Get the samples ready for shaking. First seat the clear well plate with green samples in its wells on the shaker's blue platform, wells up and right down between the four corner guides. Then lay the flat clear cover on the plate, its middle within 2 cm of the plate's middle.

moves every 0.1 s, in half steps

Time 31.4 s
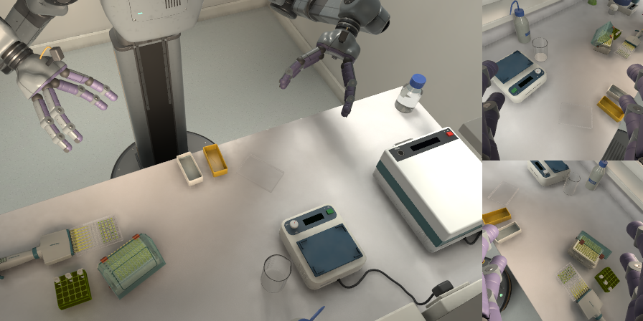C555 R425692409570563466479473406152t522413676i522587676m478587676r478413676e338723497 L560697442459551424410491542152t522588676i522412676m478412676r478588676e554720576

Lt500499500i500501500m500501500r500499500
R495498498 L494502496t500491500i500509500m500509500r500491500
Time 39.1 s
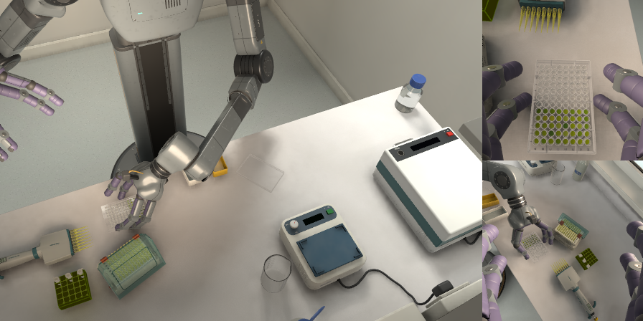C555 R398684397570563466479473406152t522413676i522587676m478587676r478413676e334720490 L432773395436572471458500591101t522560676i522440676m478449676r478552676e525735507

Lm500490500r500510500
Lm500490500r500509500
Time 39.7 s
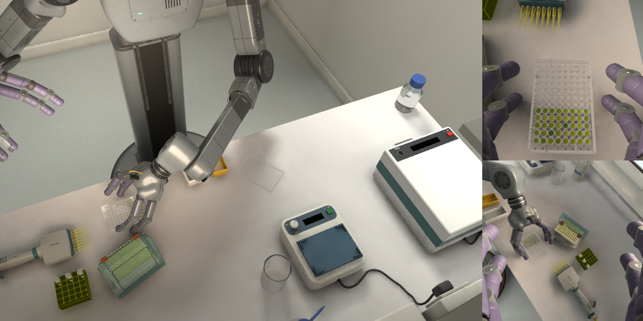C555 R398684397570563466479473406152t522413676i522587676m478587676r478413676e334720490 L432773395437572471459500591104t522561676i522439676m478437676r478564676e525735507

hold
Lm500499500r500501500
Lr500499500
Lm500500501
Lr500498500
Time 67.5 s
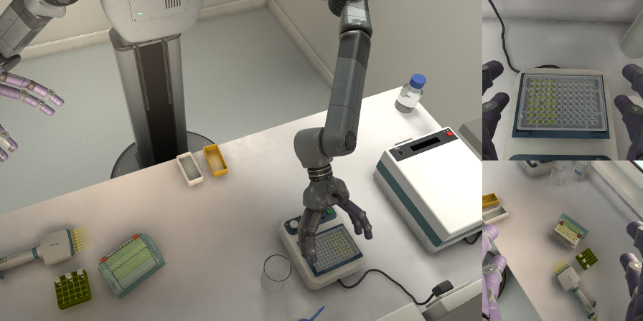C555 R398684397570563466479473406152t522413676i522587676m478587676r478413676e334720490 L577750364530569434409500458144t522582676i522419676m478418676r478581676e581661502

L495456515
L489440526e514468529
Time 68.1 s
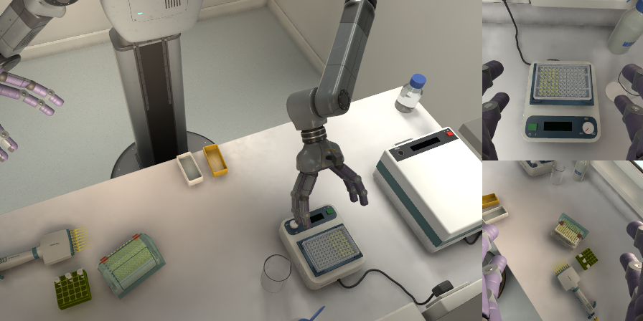C555 R398684397570563466479473406152t522413676i522587676m478587676r478413676e334720490 L570730380530569434409500459144t522582676i522419676m478418676r478581676e587653516

L469454570
L472462557
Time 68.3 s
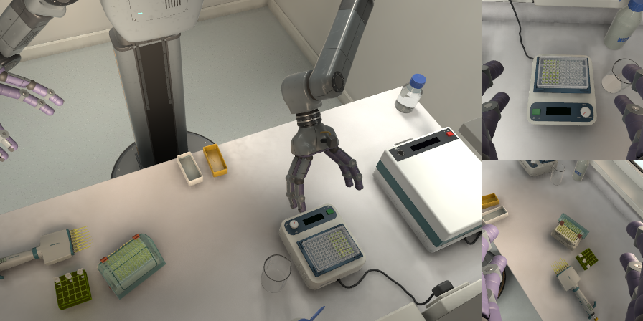C555 R398684397570563466479473406152t522413676i522587676m478587676r478413676e334720490 L567725388530569434409500459144t522582676i522419676m478418676r478581676e589652523

L480474541
L490484524
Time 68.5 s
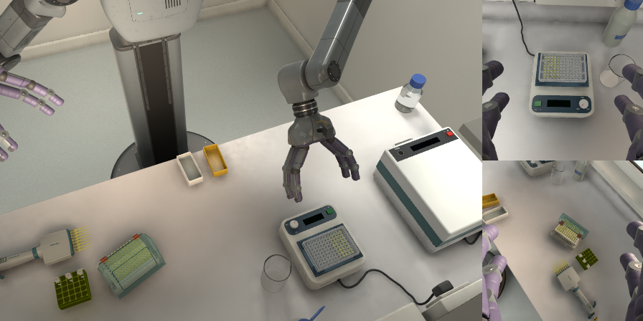C555 R398684397570563466479473406152t522413676i522587676m478587676r478413676e334720490 L565723392530569434409500459144t522582676i522419676m478418676r478581676e590651528

L496494510
Le499494498
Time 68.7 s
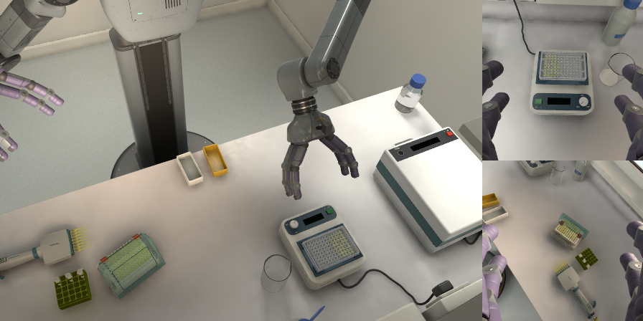C555 R398684397570563466479473406152t522413676i522587676m478587676r478413676e334720490 L564722392530569434409500458144t522582676i522419676m478418676r478581676e590651529

hold
hold
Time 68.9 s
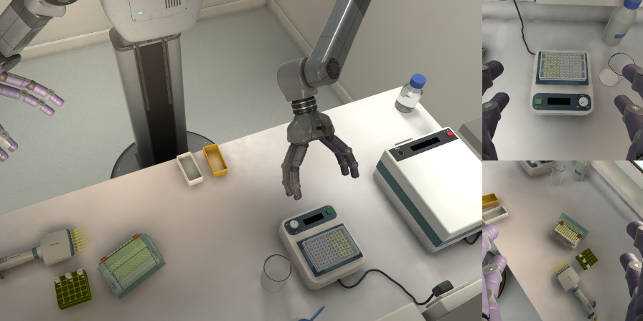C555 R398684397570563466479473406152t522413676i522587676m478587676r478413676e334720490 L564722392530569434409500458144t522582676i522419676m478418676r478581676e590651529

hold
L500500500
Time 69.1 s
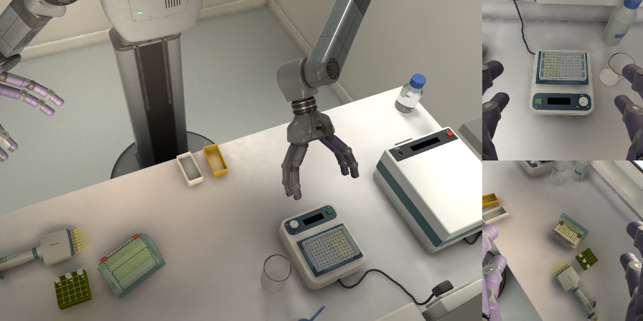C555 R398684397570563466479473406152t522413676i522587676m478587676r478413676e334720490 L564722392530569434409500458144t522582676i522419676m478418676r478581676e590651529

hold
hold
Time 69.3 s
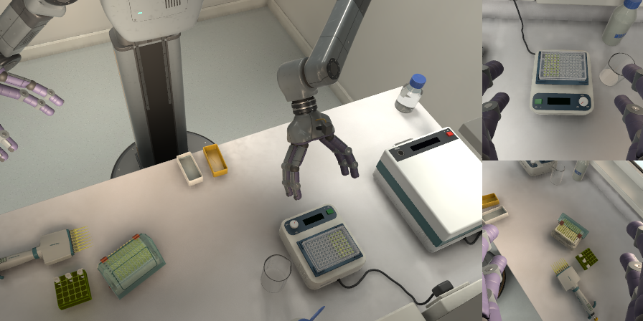C555 R398684397570563466479473406152t522413676i522587676m478587676r478413676e334720490 L564722392530569434409500458144t522582676i522419676m478418676r478581676e590651529

hold
hold
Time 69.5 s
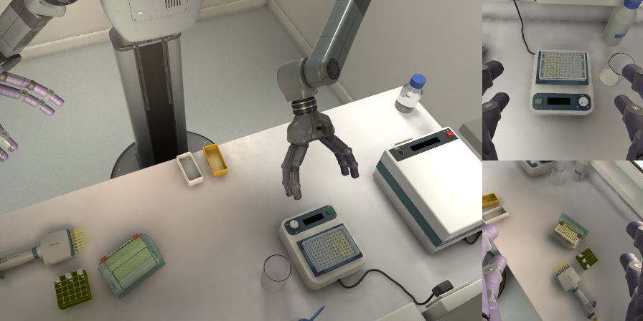C555 R398684397570563466479473406152t522413676i522587676m478587676r478413676e334720490 L564722392530569434409500458144t522582676i522419676m478418676r478581676e590651529

done
